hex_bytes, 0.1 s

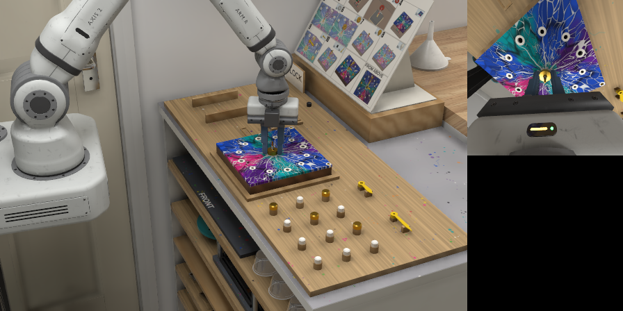R 70 889 1545, -1 100 0, 99 1 -11, 22. Base. Camera 952, -1 51 86, 100 2 0

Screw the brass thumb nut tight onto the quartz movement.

80080080080080082BFF1800800800
